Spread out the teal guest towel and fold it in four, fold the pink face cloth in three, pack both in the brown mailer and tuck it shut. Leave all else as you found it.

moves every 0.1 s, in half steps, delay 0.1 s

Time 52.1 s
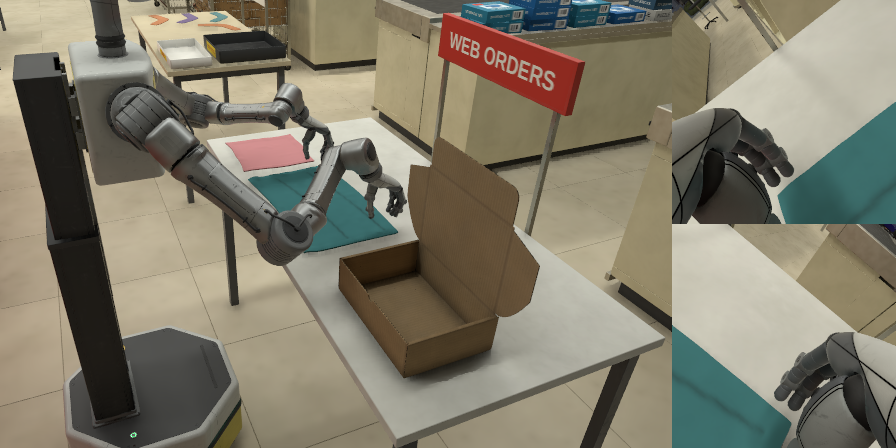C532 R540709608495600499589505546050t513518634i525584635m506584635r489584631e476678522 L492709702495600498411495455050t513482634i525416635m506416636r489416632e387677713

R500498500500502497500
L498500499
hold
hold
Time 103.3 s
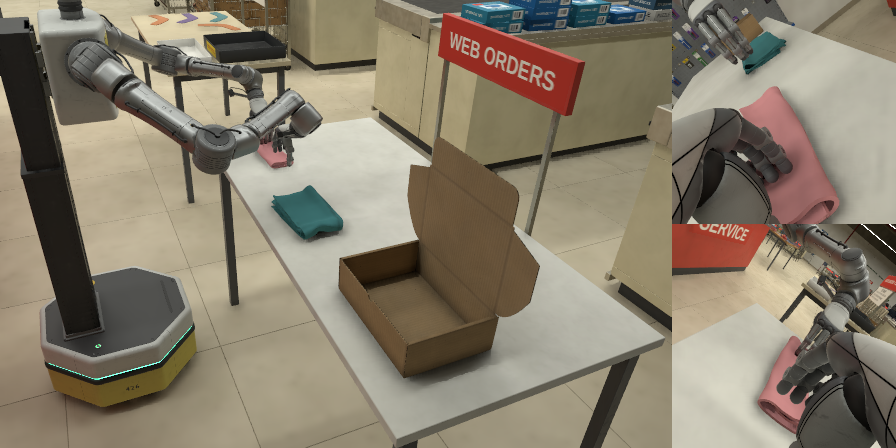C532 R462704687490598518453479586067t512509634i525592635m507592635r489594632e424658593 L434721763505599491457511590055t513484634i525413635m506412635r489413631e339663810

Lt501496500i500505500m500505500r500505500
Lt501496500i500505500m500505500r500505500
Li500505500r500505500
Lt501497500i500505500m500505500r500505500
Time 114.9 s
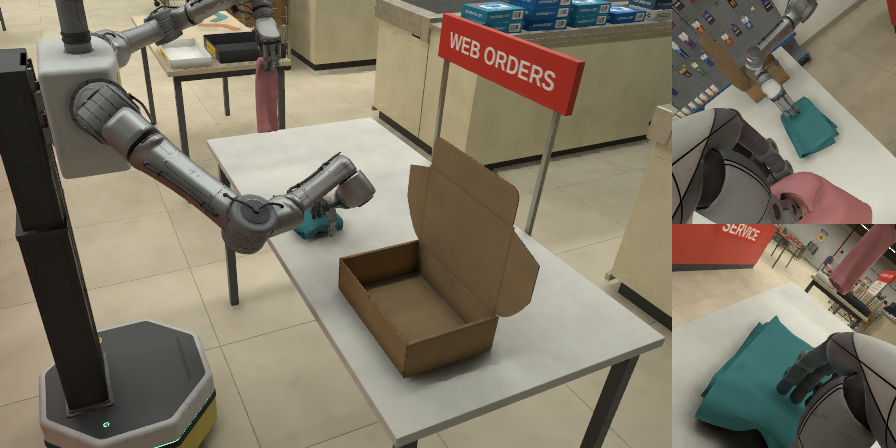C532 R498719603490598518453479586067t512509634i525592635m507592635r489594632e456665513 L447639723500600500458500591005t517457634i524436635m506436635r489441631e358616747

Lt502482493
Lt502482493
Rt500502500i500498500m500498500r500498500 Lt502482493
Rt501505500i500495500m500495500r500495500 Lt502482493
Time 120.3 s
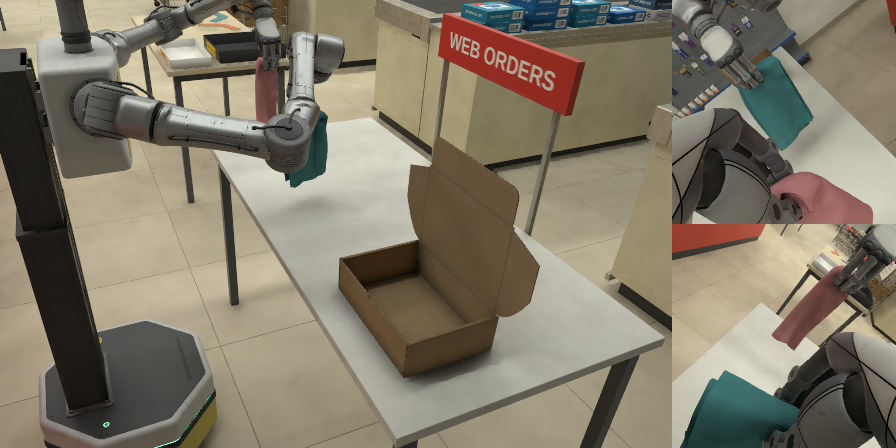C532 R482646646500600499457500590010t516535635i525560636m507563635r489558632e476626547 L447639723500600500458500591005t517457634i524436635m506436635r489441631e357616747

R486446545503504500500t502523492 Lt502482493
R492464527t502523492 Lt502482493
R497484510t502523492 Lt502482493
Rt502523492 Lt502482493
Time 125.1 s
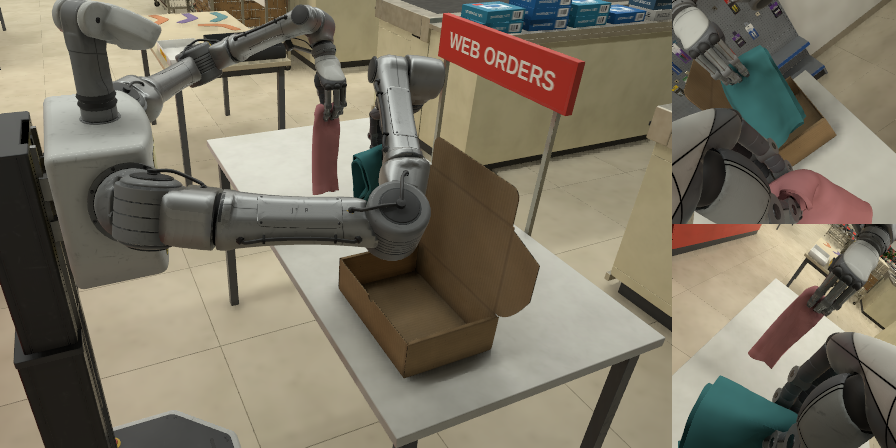C532 R533636540500600500460500592010t516535635i525560636m506563635r489557632e529621437 L501639608500600500460500591005t517457634i524436635m506436635r489441631e413616631

Rt502523492 Lt502482493 B501445499
Rt502523492 Lt502482493 B501450499
Rt502523492 Lt502482493 B501456500
Rt502523492 Lt502482493 B501462500
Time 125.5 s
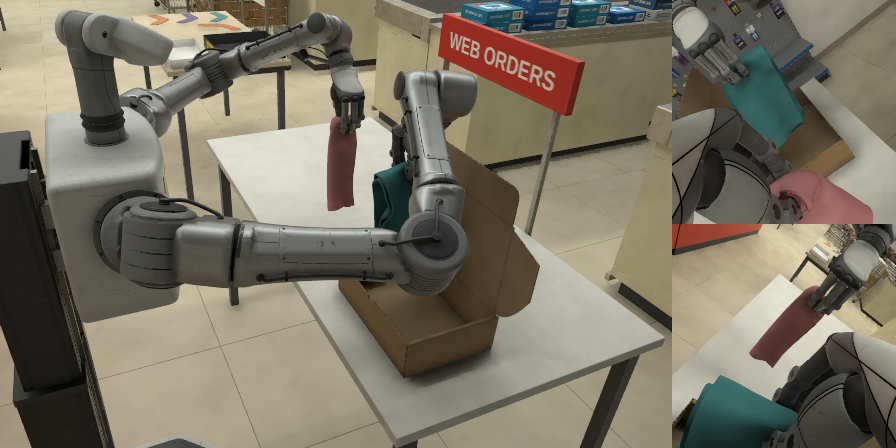C532 R542636519500600500460500592010t516535635i525560636m506563635r489557632e538621417 L511639588500600500460499592005t517457634i524436635m506436635r489441631e422616611

Rt502523492 Lt502482493 B501470499
Rt502523492 Lt502482493 B500477499
Rt502523492 Lt502482493 B500484500
Rt502523492 Lt502482493 B500491500
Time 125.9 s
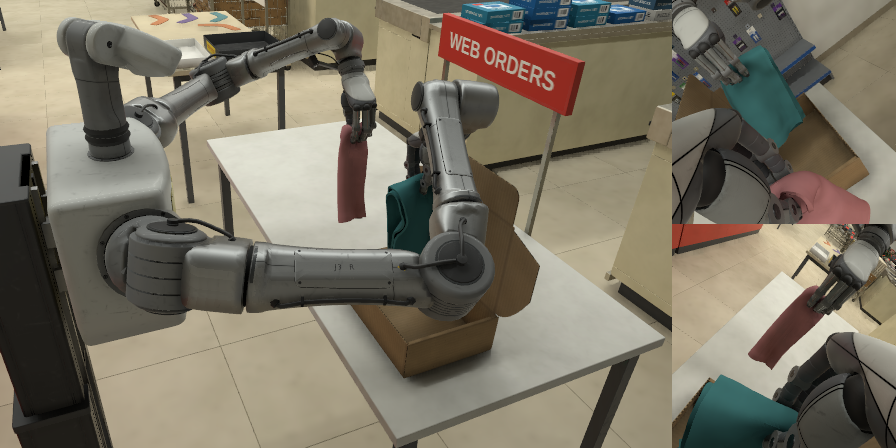C532 R547636508500600500461500592010t516535635i525560636m506563635r489557632e542621408 L516639577500600501460499592005t517457634i524436635m506436635r489441631e427616602

Rt502523492 Lt502482493
Rt502523492 Lt502482493
Rt502523492 Lt502482493
Rt502523492 Lt502482493
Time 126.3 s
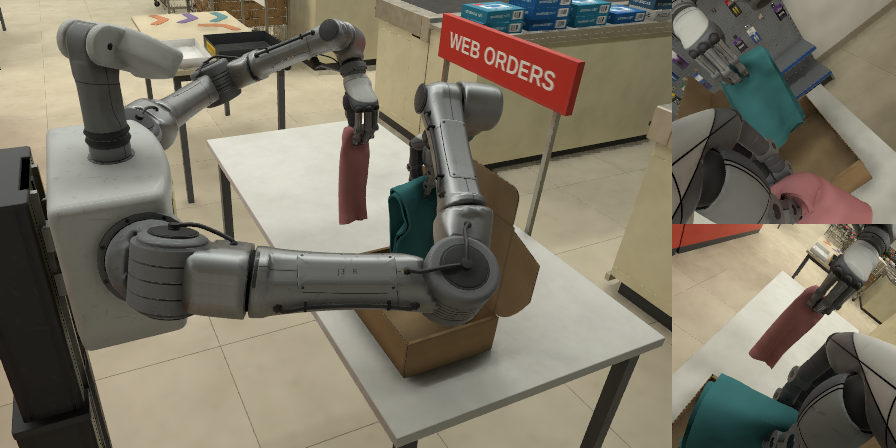C532 R548636507500600500461500592010t516535635i525560636m506563635r489557632e543621407 L516639576500600500460500592005t517457634i524436635m506436635r489441631e427616601

Rt502523492 Lt502482493
Rt502523492 Lt502482493
Rt502523492 Lt502482493
Rt502523492 Lt502482493
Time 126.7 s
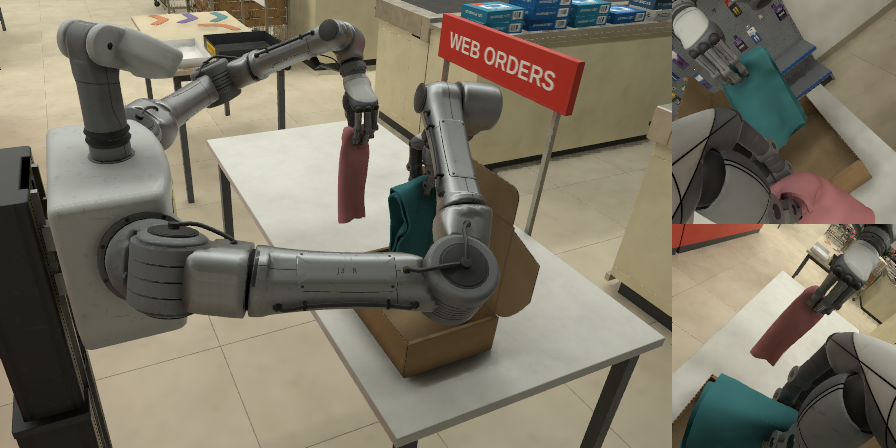C532 R548636507500600500461500592010t516535635i525560636m506563635r489557632e543621407 L516639576500600500460500592005t517457634i524436635m506436635r489441631e427616601

Rt502523492 Lt502482493
Rt502523492 Lt502482493
Rt502523492 Lt502482493
Rt502523492 Lt502482493
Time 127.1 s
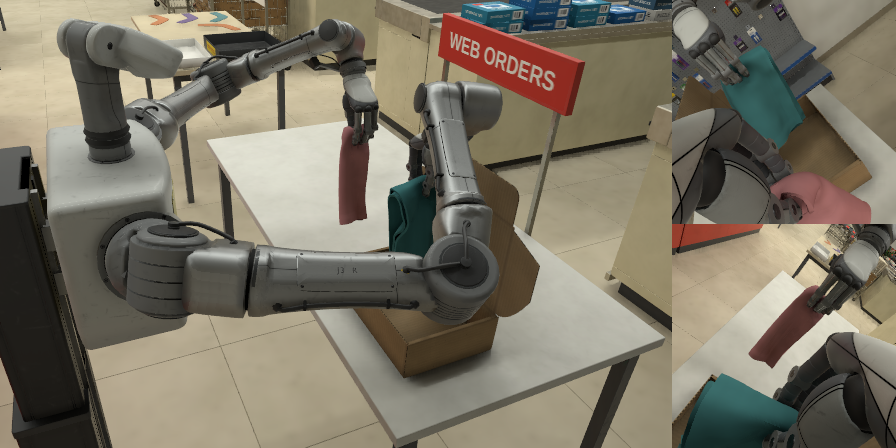C532 R547636507500600500461500592010t516535635i525560636m506563635r489557632e543621407 L516639576500600500460500592005t517457634i524436635m506436635r489441631e427616601

Rt502523492 Lt502482493
Rt502523492 Lt502482493
Rt502523492 Lt502482493
Rt502523492 Lt502482493
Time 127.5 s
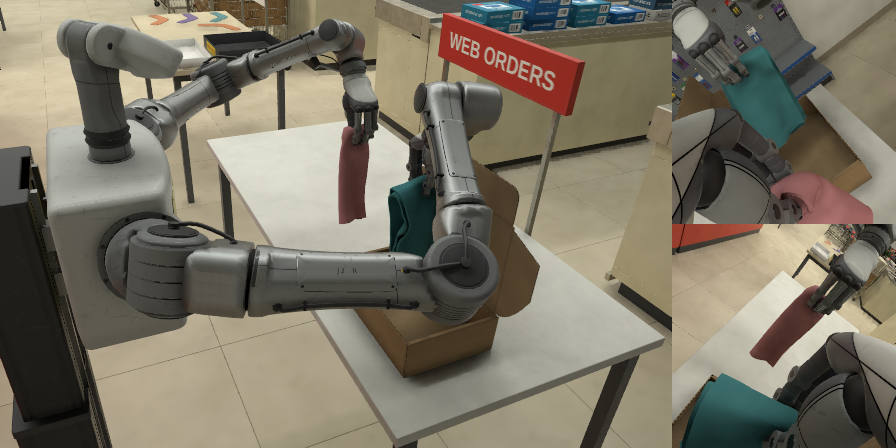C532 R548636507500600500461500592010t516535635i525560636m506563635r489557632e543621407 L516639576500600500460500592005t517457634i524436635m506436635r489441631e427616601

Rt502523492 Lt502482493
Rt502523492 Lt502482493
Rt502523492 Lt502482493
Rt502523492 Lt502482493
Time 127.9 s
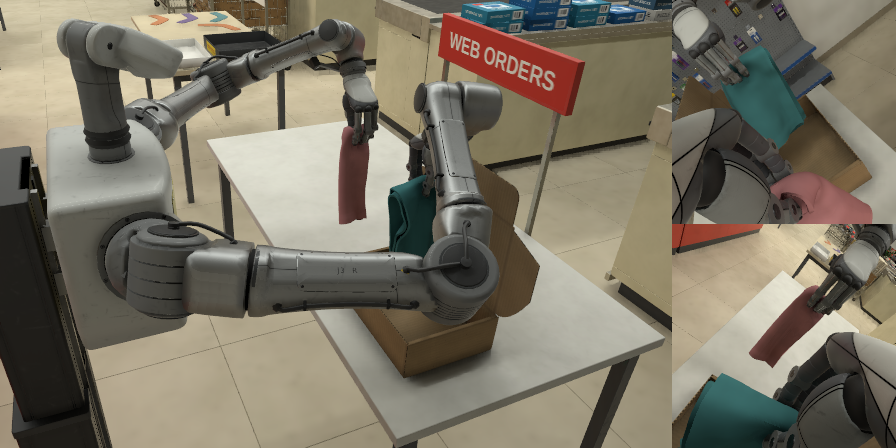C532 R548636507500600500461500592010t516535635i525560636m506563635r489557632e543621407 L516639576500600500460500592005t517457634i524436635m506436635r489441631e427616601

Rt502523492 Lt502482493
Rt502523492 Lt502482493
Rt502523492 Lt502482493
Rt502523492 Lt502482493
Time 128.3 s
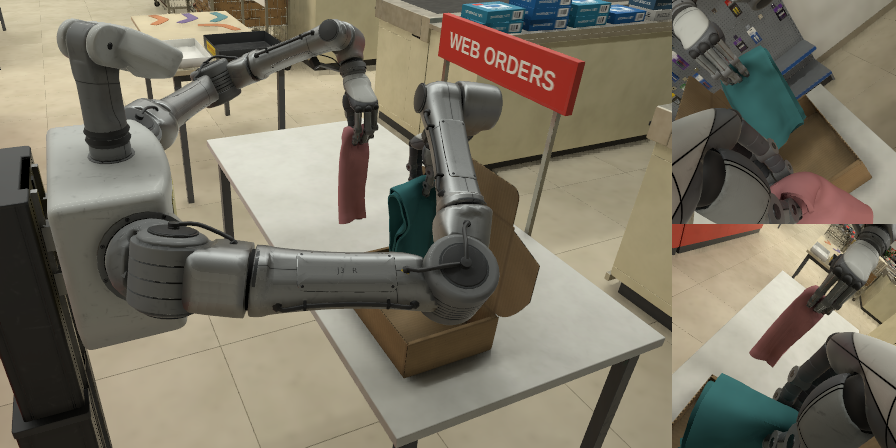C532 R548636507500600500461500592010t516535635i525560636m506563635r489557632e543621407 L516639576500600500460500592005t517457634i524436635m506436635r489441631e427616601

Rt502523492 Lt502482493
Rt502523492 Lt502482493
Rt502523492 Lt502482493
Rt502523492 Lt502482493
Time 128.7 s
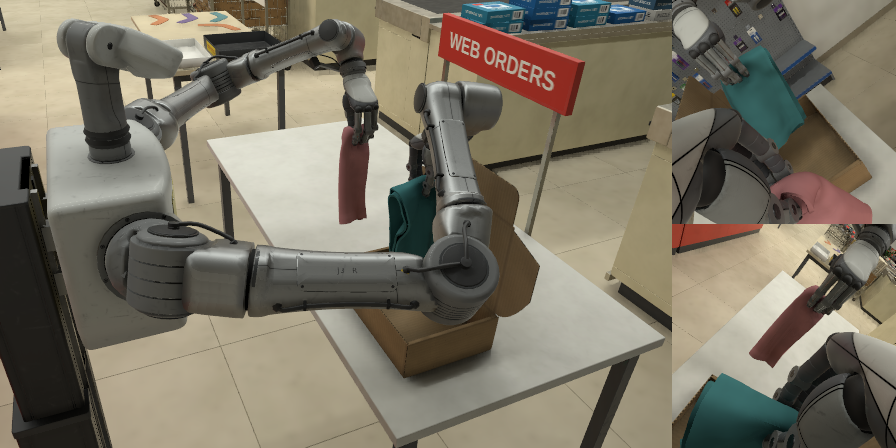C532 R548636507500600500461500592010t516535635i525560636m506563635r489557632e543621407 L516639576500600500460500592005t517457634i524436635m506436635r489441631e427616601

Rt502523492 Lt502482493
Rt502523492 Lt502482493
Rt502523492 Lt502482493
Rt502523492 Lt502482493
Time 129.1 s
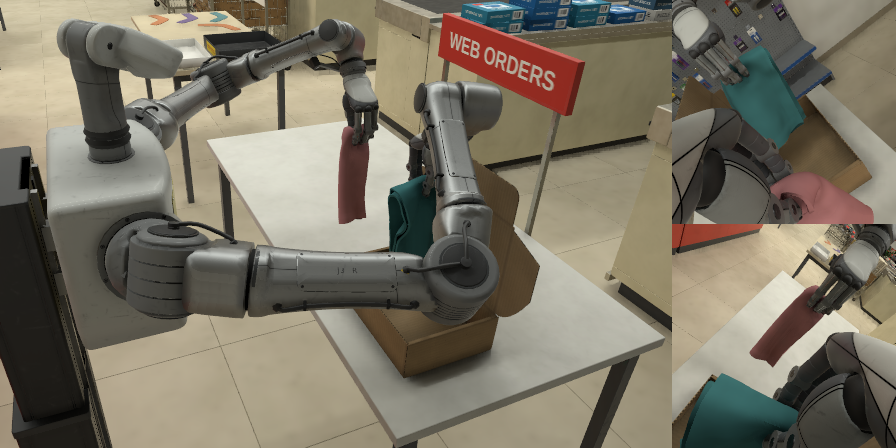C532 R548636507500600500461500592010t516535635i525560636m506563635r489557632e543621407 L516639576500600500460500592005t517457634i524436635m506436635r489441631e427616601

Rt502523492 Lt502482493
Rt502523492 Lt502482493
Rt502523492 Lt502482493
Rt502523492 Lt502482493
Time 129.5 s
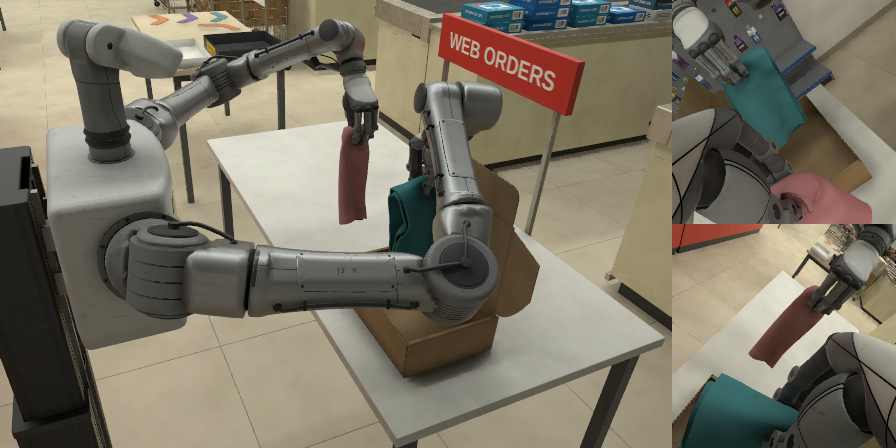C532 R548636507500600500461500592010t516535635i525560636m506563635r489557632e543621407 L516639576500600500460500592005t517457634i524436635m506436635r489441631e427616601

Rt502523492 Lt502482493
Rt502523492 Lt502482493
Rt502523492 Lt502482493
Rt502523492 Lt502482493
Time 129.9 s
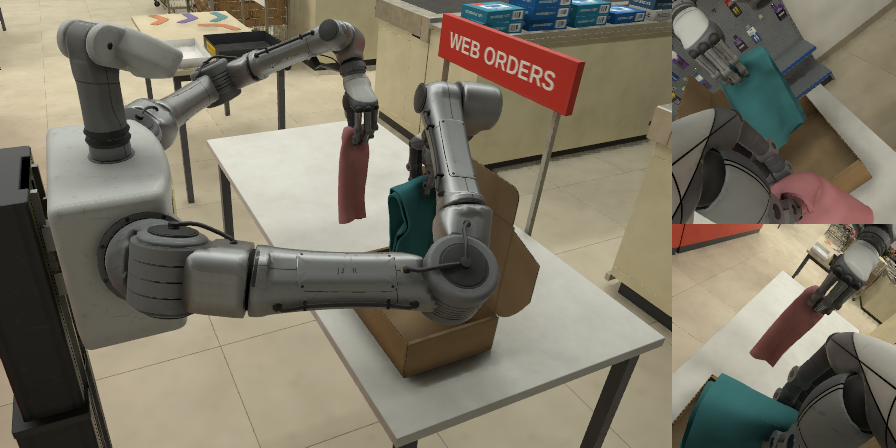C532 R548636507500600500461500592010t516535635i525560636m506563635r489557632e543621407 L516639576500600500460500592005t517457634i524436635m506436635r489441631e427616601

Rt502523492 Lt502482493
Rt502523492 Lt502482493
Rt502523492 Lt502482493
Rt502523492 Lt502482493
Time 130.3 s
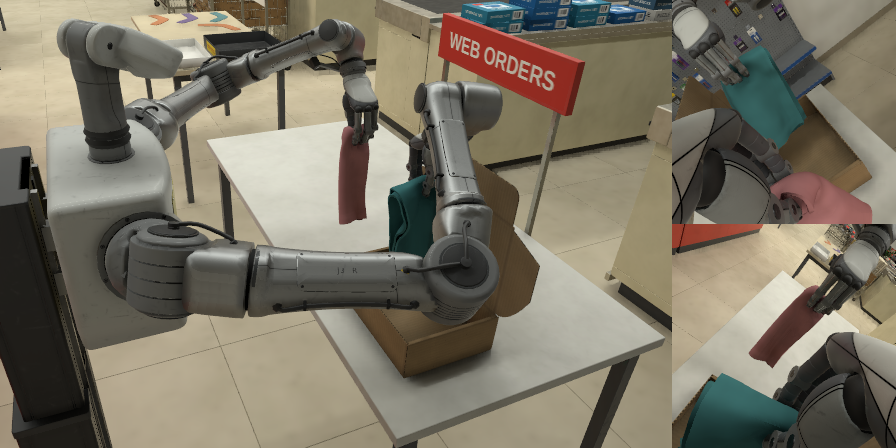C532 R548636507500600500461500592010t516535635i525560636m506563635r489557632e543621407 L516639576500600500460500592005t517457634i524436635m506436635r489441631e427616601

Rt502523492 Lt502482493
Rt502523492 Lt502482493
Rt502523492 Lt502482493
Rt502523492 Lt502482493
Rt502523492 Lt502482493
R493500509t502523492 Lt502482493
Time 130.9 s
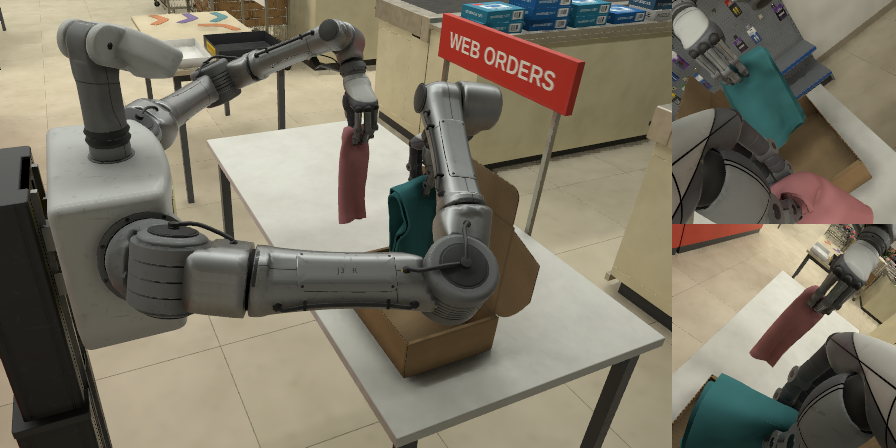C532 R548636507500600500461500592010t516535635i525560636m506563635r489557632e543621407 L516639576500600500460500592005t517457634i524436635m506436635r489441631e427616601

R488502526t502523492 Lt502482493
R477508558500498500500t502523492 Lt502482493
R468514587t502523492 Lt502482493
R462524597t502523492 Lt502482493
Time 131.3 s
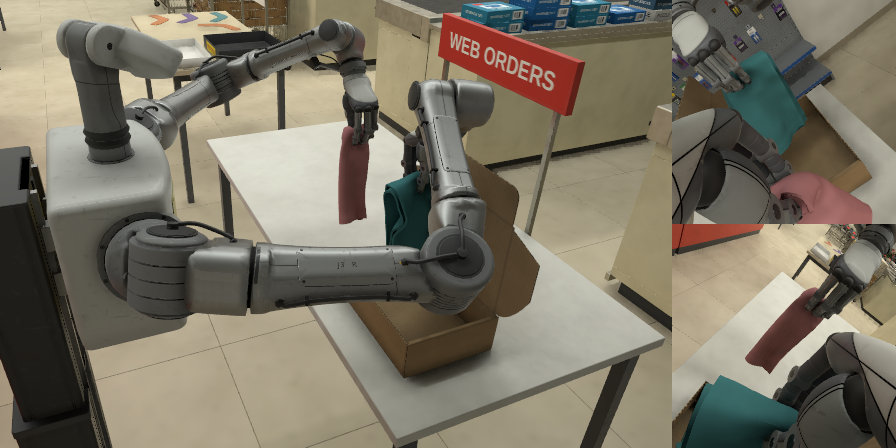C532 R544638518500600500460500592010t516535635i525560636m506563635r489557632e541621418 L516639576500600500460500592005t517457634i524436635m506436635r489441631e427616601

R466532593501498498500t502523492 Lt502482493
R472550572t502523492 Lt502482493
R478566551t502523492 Lt502482493
R486584527t502523492 Lt502482493
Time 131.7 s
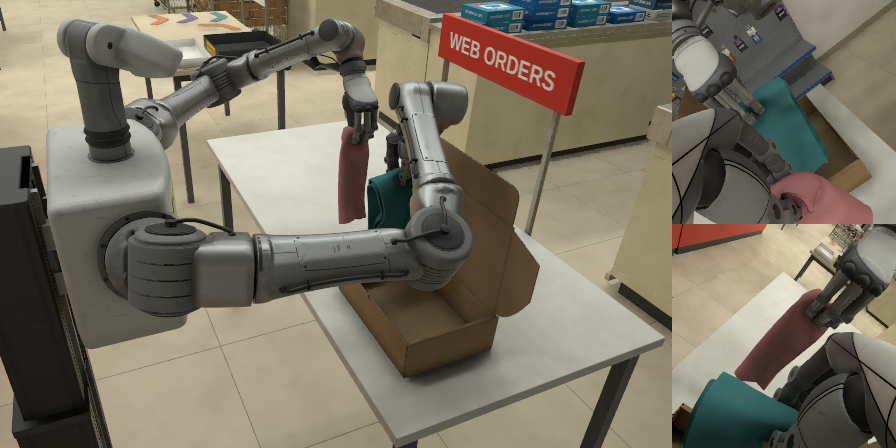C532 R538648535500600499459501591010t516535635i525560636m506563635r489557632e538625431 L516639576500600500460500592005t517457634i524436635m506436635r489441631e427616601

R494596511t502523492 Lt502482493
R503600490504500501500t502523492 Lt502482493
R512594471506500502500t502523492e498560463 Lt502482493
R522586452509500502500t502523492 Lt502482493
